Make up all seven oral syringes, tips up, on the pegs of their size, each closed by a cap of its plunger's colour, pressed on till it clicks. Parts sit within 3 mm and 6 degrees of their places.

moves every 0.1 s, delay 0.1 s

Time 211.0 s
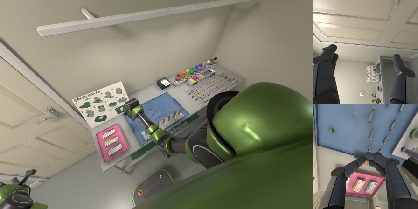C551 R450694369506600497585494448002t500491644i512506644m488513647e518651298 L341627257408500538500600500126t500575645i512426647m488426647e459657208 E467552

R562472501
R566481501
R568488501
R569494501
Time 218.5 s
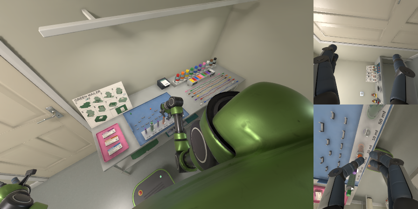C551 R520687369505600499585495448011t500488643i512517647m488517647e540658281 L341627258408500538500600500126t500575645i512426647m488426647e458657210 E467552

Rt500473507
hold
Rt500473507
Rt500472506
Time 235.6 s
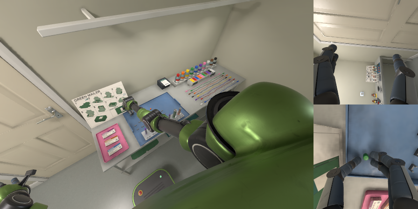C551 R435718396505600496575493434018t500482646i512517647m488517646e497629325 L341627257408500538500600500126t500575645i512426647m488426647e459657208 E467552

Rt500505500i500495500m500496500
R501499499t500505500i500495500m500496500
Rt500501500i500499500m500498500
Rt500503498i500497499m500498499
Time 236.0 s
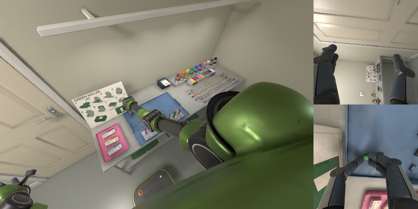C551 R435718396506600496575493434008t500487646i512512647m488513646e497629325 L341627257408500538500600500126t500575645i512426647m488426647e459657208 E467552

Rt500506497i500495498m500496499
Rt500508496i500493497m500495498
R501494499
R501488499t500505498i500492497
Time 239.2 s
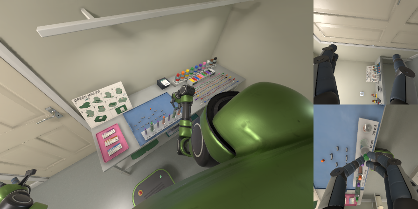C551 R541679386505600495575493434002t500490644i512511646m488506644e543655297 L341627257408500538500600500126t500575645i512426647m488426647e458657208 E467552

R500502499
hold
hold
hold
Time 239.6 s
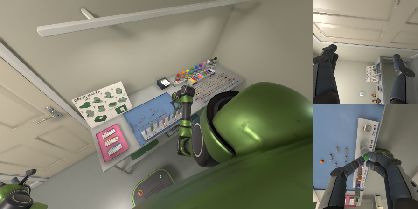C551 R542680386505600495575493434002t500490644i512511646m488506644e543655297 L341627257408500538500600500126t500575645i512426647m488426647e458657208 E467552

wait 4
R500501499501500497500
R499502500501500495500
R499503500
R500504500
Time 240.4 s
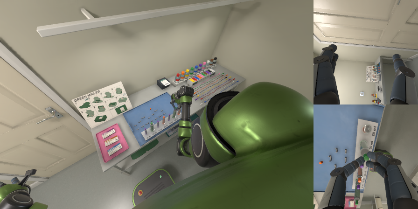C551 R541681386508600496575491434002t500490644i512511646m488506644e543655297 L341627257408500538500600500126t500575645i512426647m488426647e458657208 E467552

R500505499500500499500
R500505499
R500505499
R500505499
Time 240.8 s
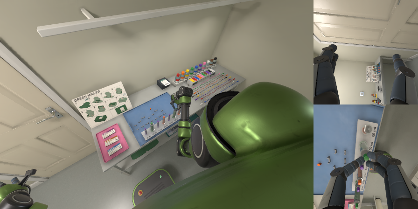C551 R541682386510599496575490434002t500490644i512511646m488506644e543655296 L341627257408500538500600500126t500575645i512426647m488426647e458657208 E467552

R500504499
R500503499
hold
hold
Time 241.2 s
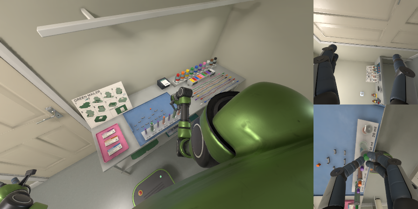C551 R541684386510599496575490434002t500490644i512511646m488506644e543655296 L341627257408500538500600500126t500575645i512426647m488426647e458657208 E467552

hold
Rt500503499i500493497
Rt500501500i500498499
Rt500499500i500501500m500501500
Rt500498500i500502500m500502500
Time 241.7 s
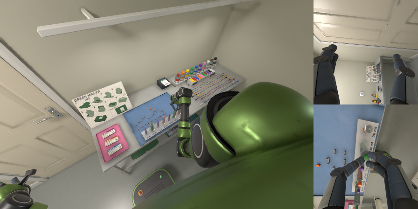C551 R541684386510599496575490434003t500489645i512512646m488506644e543655296 L341627257408500538500600500126t500575645i512426647m488426647e458657208 E467552

Rt500497500i500503500m500504500
Rt500497500m500504500
Rm500504501
Rt500498500i500501500m500505501
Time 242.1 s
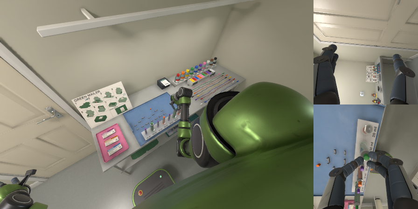C551 R541684386510599496575490434009t500486645i512515646m488509644e543655296 L341627257408500538500600500126t500575645i512426647m488426647e458657208 E467552

Rt500498500i500501500m500505501
R501494499m500504501
R501488499t500498500m500503501
R502485498t500499501
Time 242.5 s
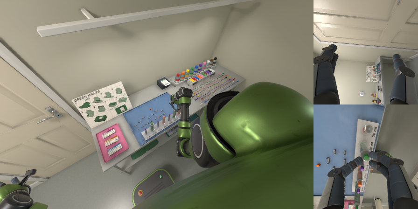C551 R541684386510599496575490434014t500484645i512516646m488515645e543655296 L341627257408500538500600500126t500575645i512426647m488426647e458657208 E467552

R504486497500500501500m500501501
R509491494500500503500
R512495493500500504500
R512500493
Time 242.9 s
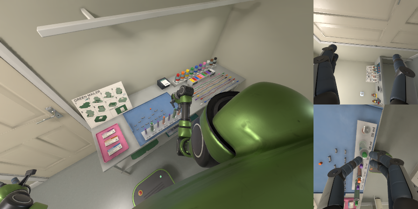C551 R542679386509600496575491434016t500483646i512516646m488516647e543655297 L341627257408500538500600500126t500575645i512426647m488426647e459657208 E467552

R509503495500500502500
R504508497
R501511499
R498513501
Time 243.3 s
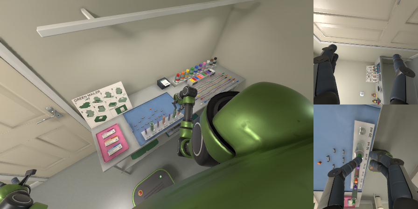C551 R545680384506600496575493434016t500483646i512516646m488516647e544655295 L341627257408500538500600500126t500575645i512426647m488426647e458657208 E467552

R498517500t500498500
R499518500t500496502
R501518499t500493503
R501516499498500500500t500490505
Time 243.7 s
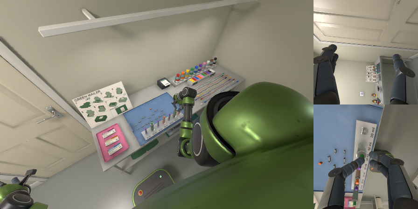C551 R545682386505600498575495434009t500489642i512516646m488516647e544655296 L341628258408500538500600500126t500575645i512426647m488426647e459657209 E467552

R502515498t500487506
Rt500485507
Rt500484507
Rt500482508
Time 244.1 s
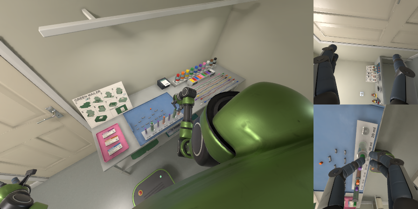C551 R545682387504600498575495434009t500490641i512516646m488516647e544655297 L341628258408500538500600500126t500575645i512426647m488426647e459657209 E467552

Rt500481508
R500511499t500477507i500503500m500502500
R495502501t500476507
R484498506t500476506m500502500
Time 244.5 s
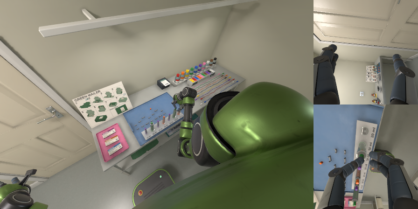C551 R545682387504600498575495434012t500487643i512517646m488517647e544655297 L341628258408500538500600500126t500575645i512426647m488426647e459657210 E467552

R469499513t500477505
R456499519t500496500
R447497521t500511497
R442497522t500515497
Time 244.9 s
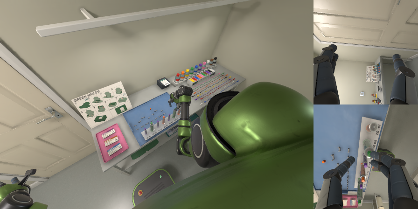C551 R537681388505600496575493434038t500465649i512522647m488518647e542654298 L341627257408500538500600500126t500575645i512426647m488426647e458657208 E467552

R438499523i500485498
R438500525t500505499
R440502525t500502499i500497500
R442505524
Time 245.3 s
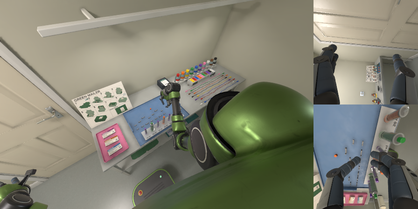C551 R518681397506600495575493434022t500479646i512518647m488519647e537652307 L341627257408500538500600500126t500575645i512426647m488426647e458657208 E467552

R444511523i500501500
R446519521
R450528520
R457538517
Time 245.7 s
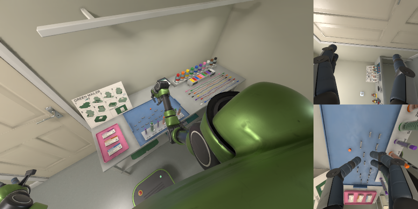C551 R499684404506600495575493434021t500480646i512518647m488519647e530648314 L341627257408500538500600500126t500575645i512426647m488426647e459657208 E467552

R466548514
R477552509
R487551505
R494542501
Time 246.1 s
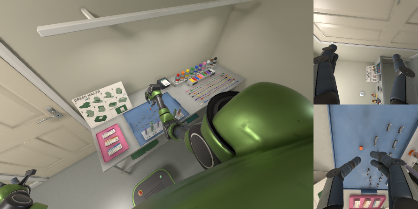C551 R486699410506600495575492434021t500480646i512518647m488519647e525644319 L341627257408500538500600500126t500575645i512426647m488426647e459657208 E467552

R498528500
R500516499
R501508499
hold
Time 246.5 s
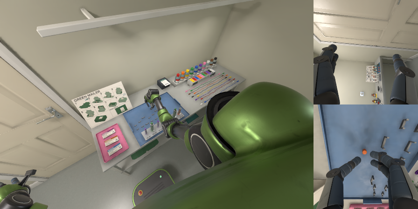C551 R484710410505600495575493434021t500480646i512518647m488519647e524643320 L341627257408500538500600500126t500575645i512426647m488426647e459657208 E467552

hold
hold
hold
R500501500
R499504500
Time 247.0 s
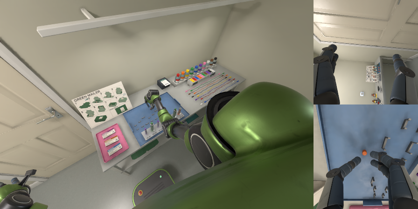C551 R484711410505600496575493434021t500480646i512518647m488519647e524643320 L341627257408500538500600500126t500575645i512426647m488426647e459657208 E467552

R499508500
R500511500
R500512499
R501512499
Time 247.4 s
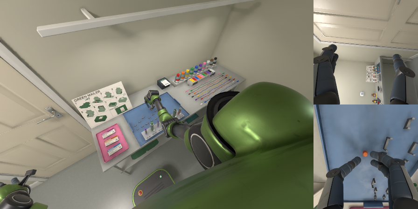C551 R484714411505600495575493434021t500480646i512518647m488519647e523643321 L341627257408500538500600500126t500575645i512426647m488426647e459657208 E467552

R501510499
hold
R500503500
hold
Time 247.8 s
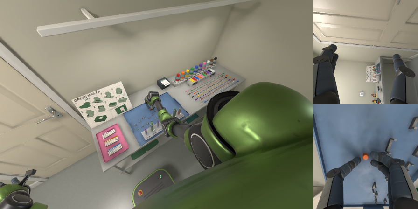C551 R484717411505600496575493434021t500480646i512518647m488519647e523642322 L341627257408500538500600500126t500575645i512426647m488426647e459657208 E467552

hold
hold
Rt500504500i500495500m500496500
Rt500505500m500495500
Ri500494500m500495500
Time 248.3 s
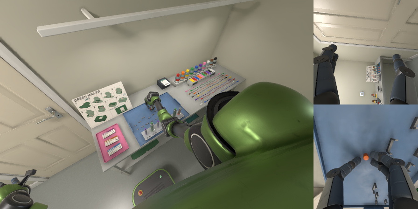C551 R484718411505600496575493434020t500481645i512518647m488518647e523642322 L341627257408500538500600500126t500575645i512426647m488426647e459657208 E467552

Rt500505500i500495500m500495500
Rt500501500i500499500m500499500
Rt500504499i500496499m500496499
Rt500507497i500494498m500494498
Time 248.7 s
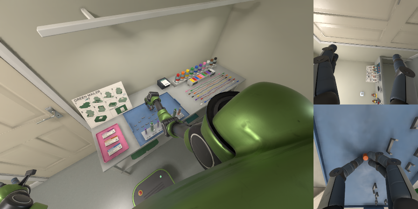C551 R484718411505600496575493434009t500486645i512512647m488512647e523642322 L341627257408500538500600500126t500575645i512426647m488426647e459657208 E467552

Rt500509496i500492497m500493497
R501498499t500507497m500495498
R501494499i500492497
R501488498t500505499
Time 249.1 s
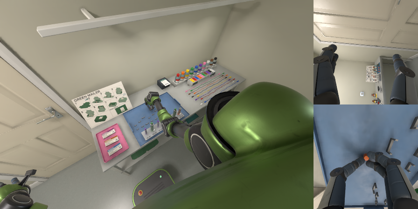C551 R484718411505600496575493434002t500490644i512511647m488506644e523642322 L341627257408500538500600500126t500575645i512426647m488426647e459657208 E467552

R502476498
R504465498
R509453497
R516445495
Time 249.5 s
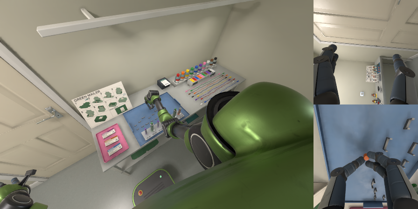C551 R484711411505600496575493434002t500489645i512511647m488505644e524643320 L341627257408500538500600500126t500575645i512426647m488426647e459657208 E467552

R526444493
R536448491
R546457488
R553465487t500506498i500491497m500499500
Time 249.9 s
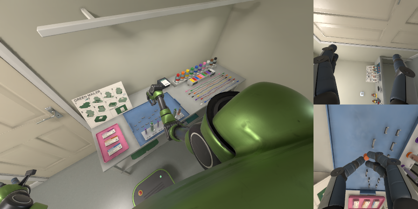C551 R492694409505600496575494434002t500490645i512511647m488505644e527646317 L341627257408500538500600500126t500575645i512426647m488426647e459657208 E467552

R559475485
R562483485
R563491484i500490496m500499500
R564495484
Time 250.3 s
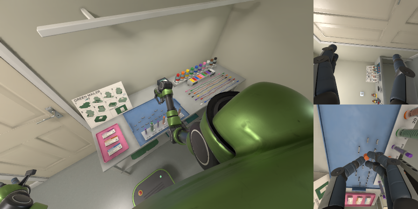C551 R510684405505600496575494434001t500490645i512512647m488505644e534649313 L341627257408500538500600500126t500575645i512426647m488426647e459657208 E467552

R564498484
R565499484t500504498i500491496
R564499484i500492497m500501501
R563499483t500503499
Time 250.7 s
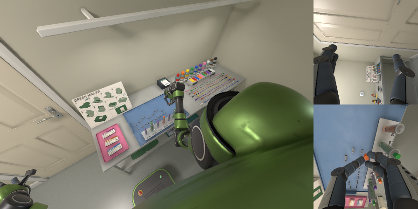C551 R531683400505600496575494434001t500490645i512512647m488504644e541651308 L341627257408500539500600500126t500575645i512426647m488426647e459657208 E467552

R557500485t500505498i500491496
R548501487t500506498i500490496m500499499
R532503491
R517504495t500505498i500491497
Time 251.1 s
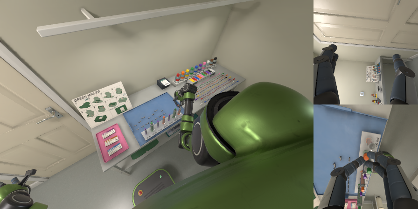C551 R550683395505600496575494434001t500489645i512511647m488505645e546652305 L341627257408500539500600500126t500575645i512426647m488426647e458657208 E467552

hold
R501502499
R500501499500500499500
R500501499
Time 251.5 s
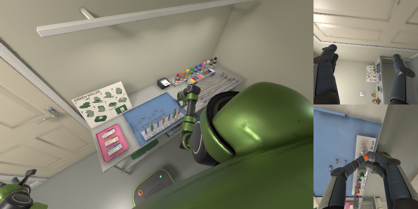C551 R554685394505600496575493434001t500490645i512511647m488504644e547652304 L341627257408500538500600500126t500575645i512426647m488426647e458657208 E467552

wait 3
Rm500501501
hold
Rt500504499
Ri500492497m500501500
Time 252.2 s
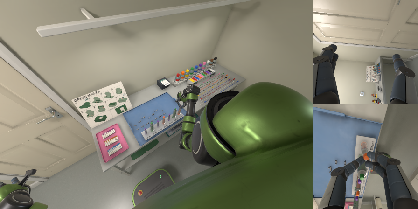C551 R554685394506600496575493434001t500490645i512511647m488505645e547652304 L341627257408500538500600500126t500575645i512426647m488426647e458657208 E467552

Rt500503499
Rt500503499i500494498m500502501
Rt500502499m500502501
Ri500495498m500502501
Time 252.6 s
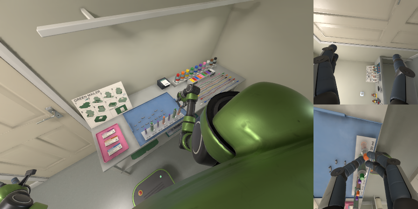C551 R554685394506600496575493434002t500489645i512511647m488506645e547652304 L341627257408500538500600500126t500575645i512426647m488426647e458657208 E467552

Rt500501499
hold
R499499498t500504499i500494498
Rt500507498i500492497m500497499
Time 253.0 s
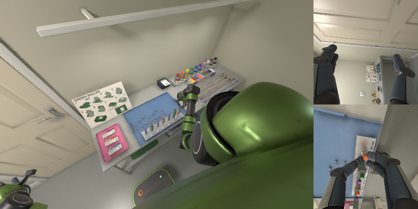C551 R554685394506600496575493434004t500488645i512511647m488507646e547652304 L341627257408500538500600500126t500575645i512426647m488426647e458657208 E467552

Rt500508497
R500499499i500491497
Rt500505498i500492497
Rt500503499i500493497m500501500
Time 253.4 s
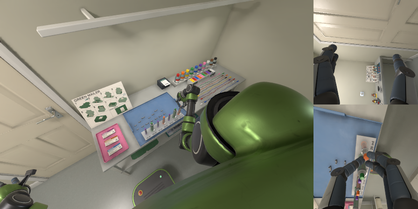C551 R554685394506600496575493434001t500489645i512511647m488505645e547652304 L341627257408500538500600500126t500575645i512426647m488426647e458657208 E467552

R501500499501500501500t500501500i500494498m500503501
R501501499503500502500t500501500i500495498
R501502498504500503500m500503501
R501503498i500496499
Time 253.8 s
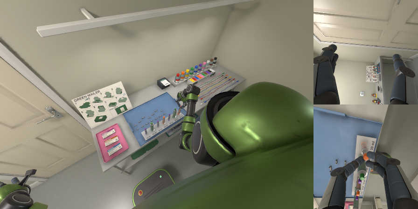C551 R554685394505600497575494434003t500488646i512511647m488507645e547653303 L341627257408500538500600500126t500575645i512426647m488426647e458657208 E467552

R500504498
R500505499
R500506499t500501499
R500505499i500497499
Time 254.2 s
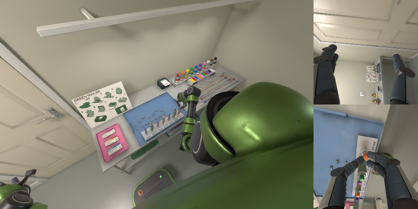C551 R554687394503600499575497434004t500488646i512511647m488508646e547653302 L341627257408500538500600500126t500575645i512426647m488426647e458657208 E467552

R500505499
R500504499t500504499i500495498m500499500
Rt500507498i500493497m500497499
Rt500509496i500491496m500495498
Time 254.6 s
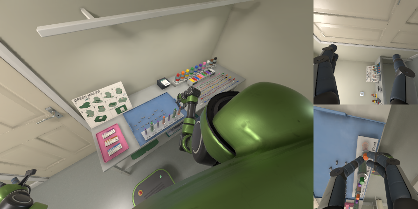C551 R554689394503600499575497434005t500488645i512511647m488508646e547653301 L341627257408500538500600500126t500575645i512426647m488426647e458657208 E467552

Rt500507497i500492497m500497499
Rt500504499i500493498m500499500
Rt500502500i500494498m500502501
hold
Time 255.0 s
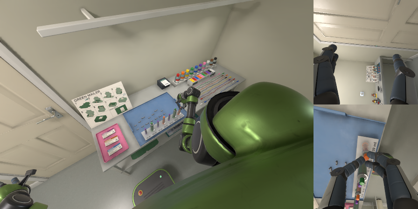C551 R554689394503600499575497434001t500490645i512511647m488505645e547653301 L341627257408500538500600500126t500575645i512426647m488426647e458657208 E467552

Rt500502499i500496498
Rt500501500i500499500m500499500
Rt500500499i500501500m500500499
Rt500498500i500502500m500501500
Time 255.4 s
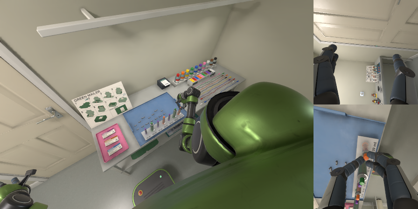C551 R554689394503600499575497434003t500489645i512511647m488506645e547653301 L341627257408500538500600500126t500575645i512426647m488426647e458657208 E467552

Rt500497500i500503500m500503500
Rt500496500i500504500m500505500
Rt500495500i500504500m500508501
Rt500497500i500503499m500507501
